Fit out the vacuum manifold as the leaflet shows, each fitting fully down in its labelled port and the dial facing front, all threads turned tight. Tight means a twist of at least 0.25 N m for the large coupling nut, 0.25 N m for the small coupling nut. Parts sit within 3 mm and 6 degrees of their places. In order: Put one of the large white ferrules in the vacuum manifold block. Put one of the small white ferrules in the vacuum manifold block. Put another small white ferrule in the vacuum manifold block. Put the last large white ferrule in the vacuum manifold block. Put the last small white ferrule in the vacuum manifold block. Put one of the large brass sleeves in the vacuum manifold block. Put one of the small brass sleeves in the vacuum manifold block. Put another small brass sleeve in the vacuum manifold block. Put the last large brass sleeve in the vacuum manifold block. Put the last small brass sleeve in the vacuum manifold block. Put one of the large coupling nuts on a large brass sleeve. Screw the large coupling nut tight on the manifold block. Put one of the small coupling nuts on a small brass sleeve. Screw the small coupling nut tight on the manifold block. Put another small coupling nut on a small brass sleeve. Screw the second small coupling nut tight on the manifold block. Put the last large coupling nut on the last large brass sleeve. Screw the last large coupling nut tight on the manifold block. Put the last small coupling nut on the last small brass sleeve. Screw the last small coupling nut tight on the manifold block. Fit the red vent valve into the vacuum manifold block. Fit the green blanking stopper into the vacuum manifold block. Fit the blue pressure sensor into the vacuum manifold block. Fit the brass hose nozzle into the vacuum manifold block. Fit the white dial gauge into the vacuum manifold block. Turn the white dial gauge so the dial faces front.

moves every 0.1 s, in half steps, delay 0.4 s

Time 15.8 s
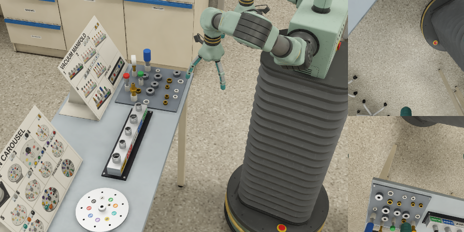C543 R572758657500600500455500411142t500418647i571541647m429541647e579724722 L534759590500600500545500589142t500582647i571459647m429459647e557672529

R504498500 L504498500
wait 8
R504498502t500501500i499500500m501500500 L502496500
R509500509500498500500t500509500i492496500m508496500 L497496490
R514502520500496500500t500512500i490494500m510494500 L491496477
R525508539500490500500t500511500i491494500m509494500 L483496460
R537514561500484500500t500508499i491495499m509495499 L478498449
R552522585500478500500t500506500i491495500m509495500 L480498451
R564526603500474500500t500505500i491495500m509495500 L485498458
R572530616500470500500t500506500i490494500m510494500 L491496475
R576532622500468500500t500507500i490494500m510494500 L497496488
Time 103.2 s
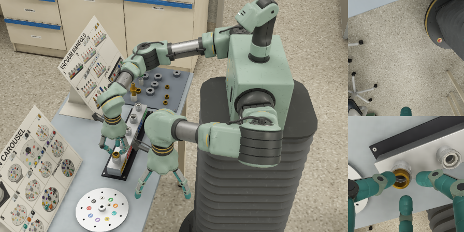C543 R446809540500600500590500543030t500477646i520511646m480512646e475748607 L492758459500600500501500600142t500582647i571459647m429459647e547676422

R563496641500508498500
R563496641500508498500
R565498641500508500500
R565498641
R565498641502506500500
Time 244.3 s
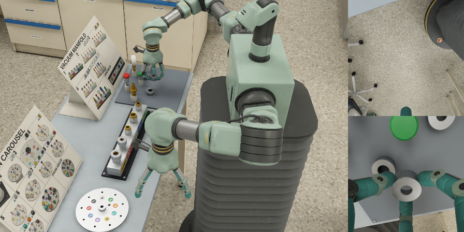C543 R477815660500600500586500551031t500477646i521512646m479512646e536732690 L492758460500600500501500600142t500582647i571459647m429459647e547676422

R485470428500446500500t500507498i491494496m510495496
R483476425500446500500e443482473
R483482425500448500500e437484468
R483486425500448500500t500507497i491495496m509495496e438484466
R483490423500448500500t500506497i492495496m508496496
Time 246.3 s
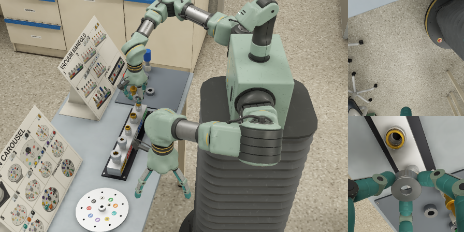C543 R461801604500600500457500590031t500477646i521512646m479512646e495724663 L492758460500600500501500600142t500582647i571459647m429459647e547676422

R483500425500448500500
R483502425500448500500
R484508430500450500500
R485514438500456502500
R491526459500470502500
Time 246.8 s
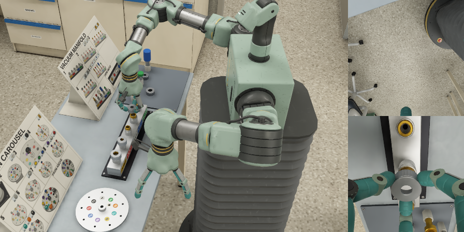C543 R458801590500600500430500572031t500476646i521512646m479512646e486722650 L492758460500600500501500600142t500582647i571459647m429459647e547676422

R497534477
R501528494
R502516500
hold
hold
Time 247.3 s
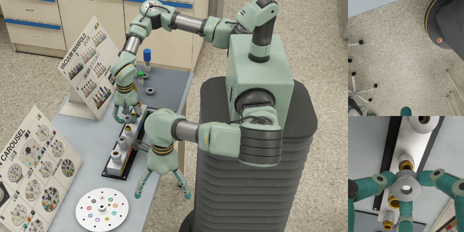C543 R454803576500600500411500545031t500476646i521512646m479512646e480723638 L492758459500600500501500600142t500582647i571459647m429459647e547676422

hold
hold
Rt500508497i490495496
hold
R503498504
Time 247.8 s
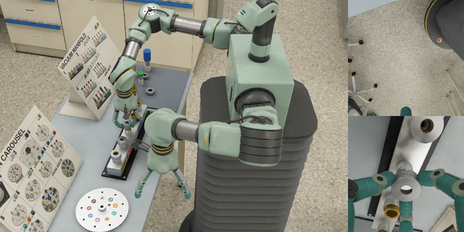C543 R453808574500600500409500541031t500476646i521512646m479512646e479725636 L492758459500600500501500600142t500582647i571459647m429459647e547676422

hold
hold
hold
R502498502
hold
hold
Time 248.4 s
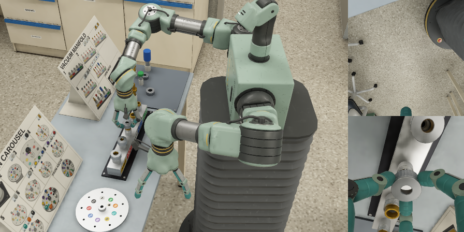C543 R454808574500600500409500541031t500477646i521512646m479512646e479725636 L492758459500600500501500600142t500582647i571459647m429459647e547676422

R503506504500498498500
R503512504
R503518504
R503518504
R501516504
R502512502
hold
R504504502
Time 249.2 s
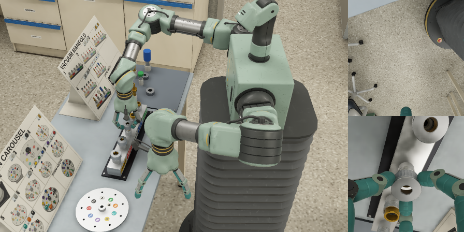C543 R454810575501600500408501540031t500477646i521512646m479512646e479727636 L492758459500600500501500600142t500582647i571459647m429459647e547676422

hold
hold
R502500502500544500500
R502500502500588500500
R502500502500624500500
R502498502500638500500
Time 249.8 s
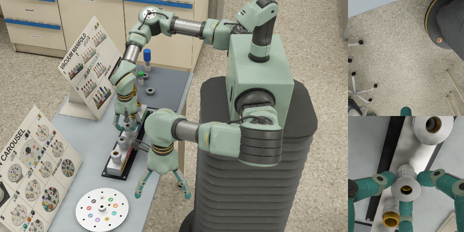C543 R454812575500600500408500540031t500476646i521512646m479512646e479728636 L492758459500600500501500600142t500582647i571459647m429459647e547676422

R502500502500644500500
R502498502500646500500
R502500502502646500500
R502500502502646500500
R502500502502646500500
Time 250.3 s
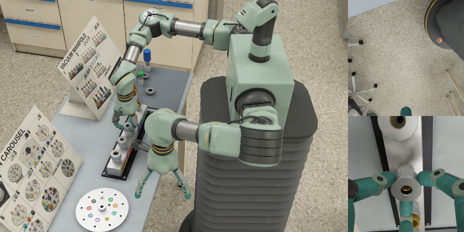C543 R454813575501600500442500582031t500476646i521512646m480512646e479732637 L492758459500600500501500600142t500582647i571459647m429459647e547676422

R502498502500646502500
R503500504500646502500
R503500504500646500500
R503500504500646500500
R504500502500646500500
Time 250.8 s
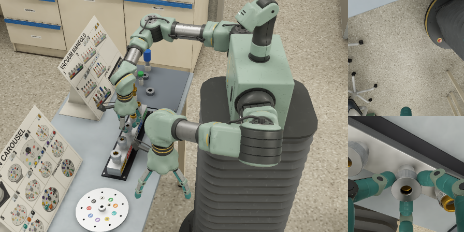C543 R454813575501600500536500593031t500476646i521512646m480512646e480738638 L492758459500600500501500600142t500582647i571459647m429459647e547676422

R504500502502646500500e510548499
R504500502500646500500
R504500502500648500500
R504500502500648500500
R504500502500646500500
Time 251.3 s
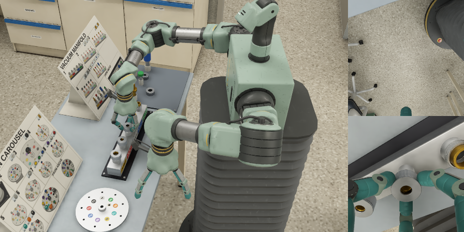C543 R454813575500600500595500530031t500476646i521512646m480512646e482745639 L492758459500600500501500600142t500582647i571459647m429459647e547676422

R504500502500646498500e507532491
R504500502500646498500e503518492
R504500502500646500500e501510494
R504500502500646500500e500506496
R504498502500638500500m510493496
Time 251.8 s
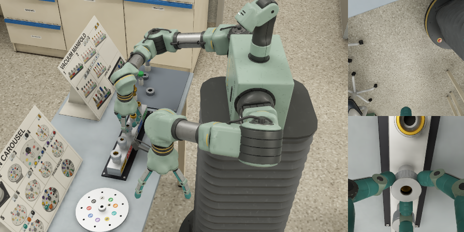C543 R454813575500600500570500429031t500476646i521512646m479512646e484754639 L492758459500600500501500600142t500582647i571459647m429459647e547676422

R504498502500602500500
hold
hold
R502498502500508500500
hold
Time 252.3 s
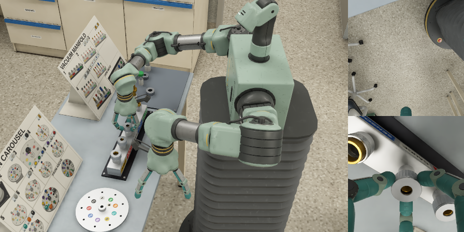C543 R454813575500600500479500402031t500477646i521512646m479512646e485757639 L492758459500600500501500600142t500582647i571459647m429459647e547676422

hold
Rt500505498i493496497m507495497
R502496502500492500500t500502499i497499499m503498499
R502496502500456500500t500499500i501500500m499500500
R502496502500414500500t500498500i502501500m498501500
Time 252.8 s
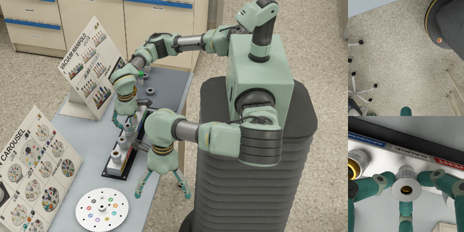C543 R454813575500600500455500411031t500477646i521512646m479512646e485759638 L492758459500600500501500600142t500582647i571459647m429459647e547676422

R502498502500382500500t500497500i503501500m498502500
R502498502500366500500m498502500
R502498502500360500500
R502496502498358500500t500498500
R502496502498358500500i501501500m499501500
R502496502498358500500t500498501
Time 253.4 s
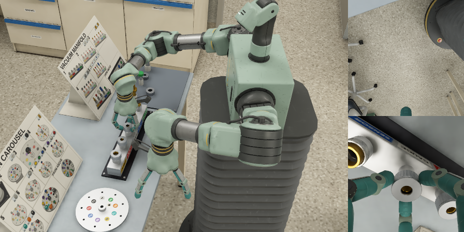C543 R454813575500600500480500402035t500475646i523513646m477512646e484755639 L492758459500600500501500600142t500582647i571459647m429459647e547676422

R502498502500358500500i501501501
R502498502500358500500
R504498500500356500500m499500501
R504496500500356500500
R504496502498358500500
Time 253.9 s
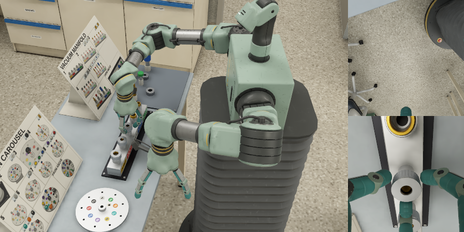C543 R454813575500600500575500434041t500471646i525515646m475514646e482747639 L492758459500600500501500600142t500582647i571459647m429459647e547676422

R502496502498358500500
R502498502498358500500
R502498502500358500500
R502498502500358500500
R502498502500358500500
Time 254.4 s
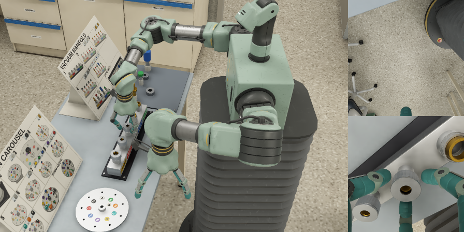C543 R454813575500600500597500525043t500471647i525515647m474515647e481739639 L492758459500600500501500600142t500582647i571459647m429459647e547676422

R502496502498356500500
R502496502498356500500
R502496502498356500500
R504498502500358500500
R502498502500358500500
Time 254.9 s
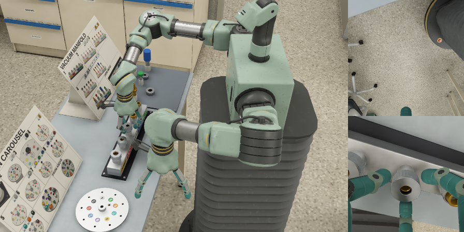C543 R454813575500600500534500594043t500471647i525515647m474515647e479732637 L492758459500600500501500600142t500582647i571459647m429459647e547676422

R504498502500358500500
R502498502498358500500
R502498502498358500500t500505500i496497500m505498500
R502496502498358500500t500506500m505497500
R502498502500364500500t500506500i495497500m506497500
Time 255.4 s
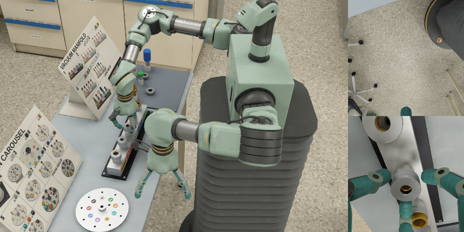C543 R454813575500600500441500581043t500471647i525515647m474515647e479726635 L492758459500600500501500600142t500582647i571459647m429459647e547676422

R502496502500400500500t500501499i498499499m502499499
R502498502500450500500t500508496i490494495m510495495
R502498502500524500500t500514494i483489491m517490491
R502498502500584500500t500517493i480487489m520489489
R504496502500624500500t500519491i478487487m522487487
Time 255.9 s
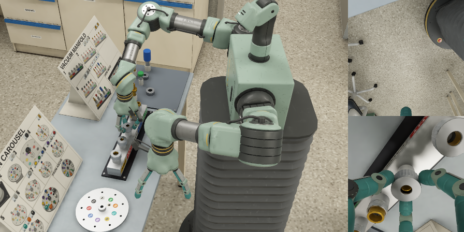C543 R454813575500600500400500498035t500475647i522513647m478512647e478721633 L492758459500600500501500600142t500582647i571459647m429459647e547676422

R504496500500644500500
R502496500500650500500t500518492m521487488
R502496500502652500500i478488488
R502496502502652502500
R502496502502652502500e503536510
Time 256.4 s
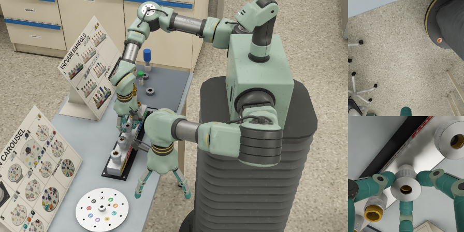C543 R454813575501600500401501510030t500477646i521511646m481511646e478722633 L492758459500600500501500600142t500582647i571459647m429459647e547676422

R502496502500654502500
R502496502500654500500
R502496502500654500500
R502496502500654500500
R502496502502654500500
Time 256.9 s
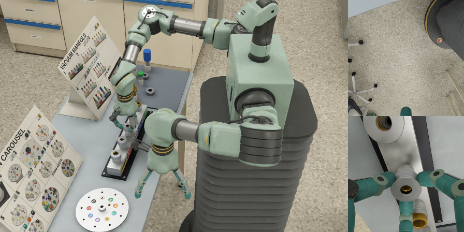C543 R454813575501600500457500590030t500477646i520512646m481511646e479727635 L492758459500600500501500600142t500582647i571459647m429459647e547676422

R502496502502652500500
R502496502502652500500
R502496502500652500500t500517492i479487488m520487488
R501496504500654500500
R501496504500654500500
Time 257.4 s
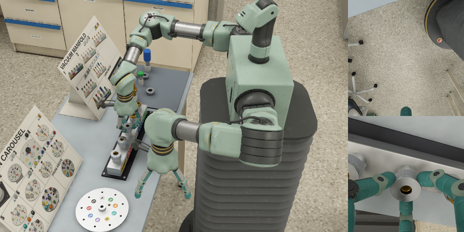C543 R454813575501600500557500582030t500477646i520512646m481511646e480734638 L492758459500600500501500600142t500582647i571459647m429459647e547676422

R502496502502654500500
R502496502502654500500
R504496502502654500500
R504496502500652500500
R504496502500652500500
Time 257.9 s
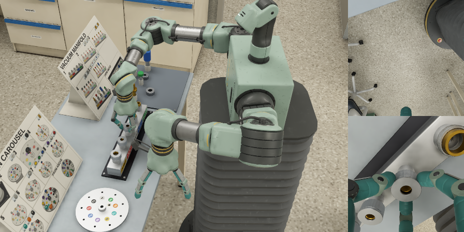C543 R454813575501600500600499493030t500477646i520512646m480511646e481742639 L492758459500600500501500600142t500582647i571459647m429459647e547676422

R504496502500652500500
R504496502500654500500
R504496502500654500500e513550490
R504496502500654500500
R504496502500644500500
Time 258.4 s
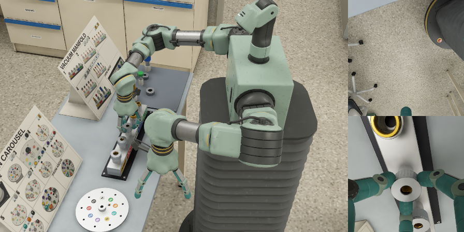C543 R454813575500600500544500410030t500477646i520512646m480511646e483750639 L492758459500600500501500600142t500582647i571459647m429459647e547676422

R504496502500606500500
R504496502500562500500
hold
hold
hold
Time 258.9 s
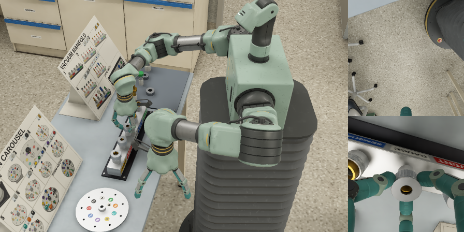C543 R454813575500600500445500416030t500477646i520512646m481511646e485759638 L492758459500600500501500600142t500582647i571459647m429459647e547676422

hold
R502496502500498500500t500513495i484490492m515489492
R502496502500490500500t500504499i494496498m505496498
R502496502500452500500t500499500i501500500m499500500
R504496502500410500500t500498500i502501500m498501500
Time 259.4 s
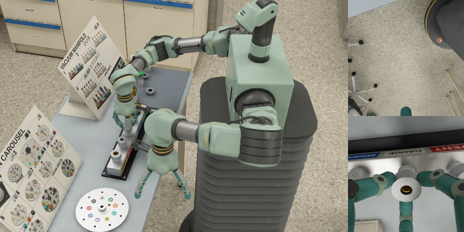C543 R454813575500600500425500434030t500477646i520512646m481511646e486761637 L492759459500600500501500600142t500582647i571459647m429459647e547676422

R502498502500374500500t500497500i503501500m498502500
R502498502500358500500i503501500
R502498502500352500500m499502499
R502496502498350500500t500498500m498502500
R504496502498348500500
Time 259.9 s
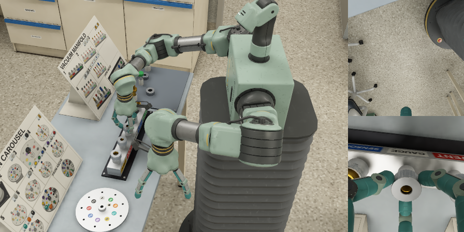C543 R454813575500600500447500415035t500475646i522514646m478512646e485759638 L492758459500600500501500600142t500582647i571459647m429459647e547676422

R504498502498348500500t500498500i501501500m498501501
R502498502500348500500
R502498502500350500500t500499500
R502496502500350500500
R502496502500350500500
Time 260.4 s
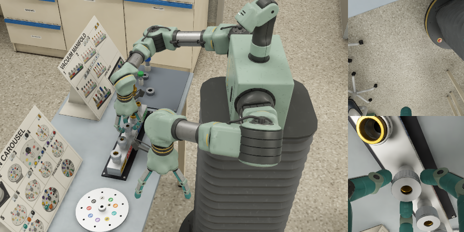C543 R454813575500600500544500410041t500472646i525514646m476514646e483751639 L492758459500600500501500600142t500582647i571459647m429459647e547676422

R504496502498348500500
R504498502498348500500
R502498502498348500500
R502498500500348500500
R502498500500348500500
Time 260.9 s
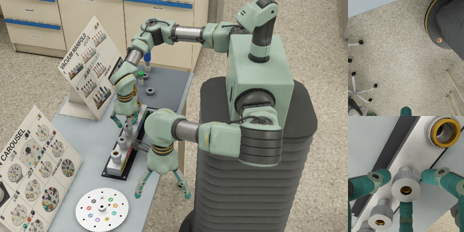C543 R454813575500600500600500491043t500470646i525515646m475515647e481742639 L492758459500600500501500600142t500582647i571459647m429459647e547676422

R502496502500348500500
R502496502500350500500
R502496502498350500500
R502498502498350500500
R504498502498348500500
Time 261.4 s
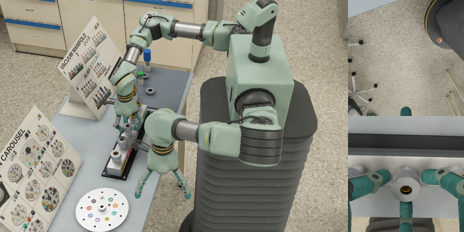C543 R454813575500600500558500581043t500470646i525515646m475515647e480734638 L492758459500600500501500600142t500582647i571459647m429459647e547676422

R502498502500348500500
R504498502500348500500
R502496502500348500500
R502496502500348500500t500504500i497498500m504498500
R502496502498348500500m504497500
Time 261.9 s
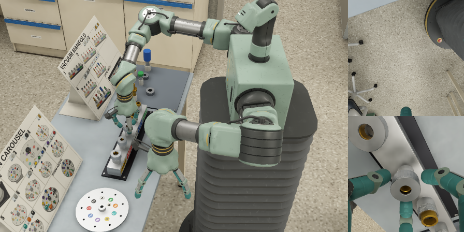C543 R454813575500600500461500592043t500470646i525515646m475515647e479728636 L492758459500600500501500600142t500582647i571459647m429459647e547676422

R502498502498356500500t500505500i497498500m505497500
R502498502500396500500t500505500i496498500m504497500
R502498502500448500500t500499500i496498500m501500500
R502498502500522500500t500503499i496497499m505497498
R502498502500584500500t500512495i487492493m516492492
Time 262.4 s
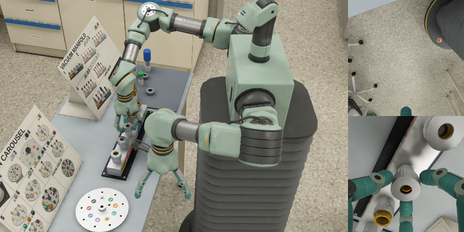C543 R454813575500600500401500513036t500474646i523514646m478513647e478722633 L492758459500600500501500600142t500582647i571459647m429459647e547676422

R504498502500624500500t500515494i484491492m519490491
R504498502500644500500m516490492
R502496502500650500500t500512495i486493493
R502496502500652500500m515490492
R502498502500652500500t500514494i484492492m516489491
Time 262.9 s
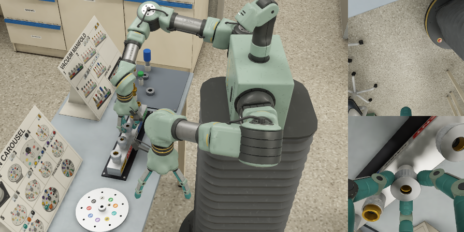C543 R454813575500600500400500497032t500476646i521512646m480512647e478721633 L492758459500600500501500600142t500582647i571459647m429459647e547676422

R502496502502654500500t500515494i482491491m519488490
R502496502502654500500t500517492i480490489m521486488e503538510 Le494498501
R502496502502654500500
R502498502500652502500m520487488
R502496502500652502500
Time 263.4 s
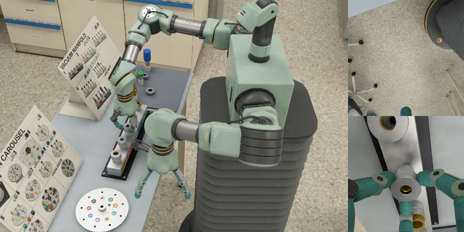C543 R454813575501600500452501588030t500476646i521512646m480512646e479726635 L492758459500600500501500600142t500582647i571459647m429459647e547676422

R502496502500652502500i480489489m521486487
R502496502502654500500t500517492m522486487
R502496502502654500500i480488489
R502496502502654500500
R502496502500654500500
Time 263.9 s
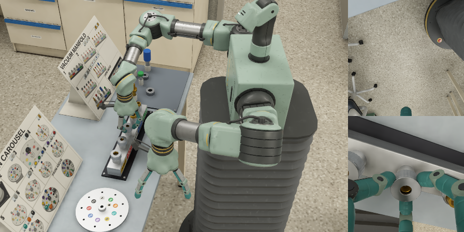C543 R454813575501600500542500591030t500477646i520512645m480511646e480733638 L492758459500600500501500600142t500582647i571459647m429459647e547676422

R502496502500654500500
R502496502500652500500
R502496502502652500500
R502496502502652500500
R502496502500654500500
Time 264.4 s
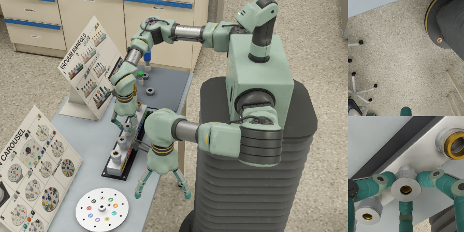C543 R454813575500600500600500499030t500477646i520512646m480511646e481740639 L492758459500600500501500600142t500582647i571459647m429459647e547676422

R502496502500654500500
R504496502500654500500
R504496502500652500500
R504496502502652500500
R504496502502652500500t500515493i481490490m519486489
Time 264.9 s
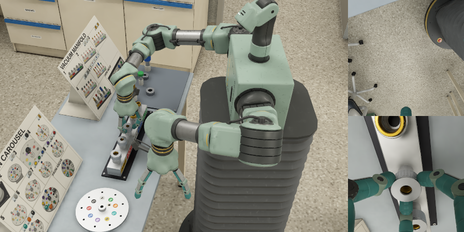C543 R454813575500600500558500419030t500477646i520512646m480512646e482748639 L492758459500600500501500600142t500582647i571459647m429459647e547676422

R504496502500646500500t500513495i483491492m516487491
R504496502500608500500t500515493i481490490m519486489
Rt500512495i486493493m515489492
R504496502500526500500t500513495i485492493m516488492
hold
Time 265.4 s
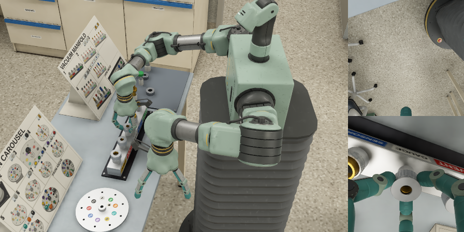C543 R454813575500600500450500413030t500477646i520512646m480511646e485757638 L492758459500600500501500600142t500582647i571459647m429459647e547676422

Rt500514494i484491492m517487490
hold
Rt500510496i488493494m513490493
Rt500503499i496498499m505497499
R502496502500492500500t500499500i501500500m499500500
